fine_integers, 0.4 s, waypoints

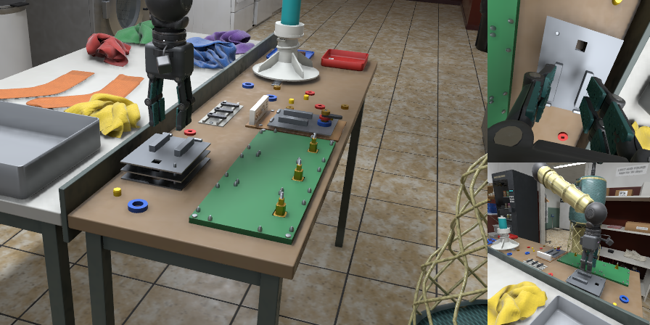R 877 -179 117, -1 0 -100, 81 -58 -1, 45. Camera 1073 864 515, -29 -86 -42, -95 30 5
87730,-17933,11706,-27884,-14319,117,4509

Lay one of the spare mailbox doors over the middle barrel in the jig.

87982,-18390,11081,-27858,-14404,105,4509
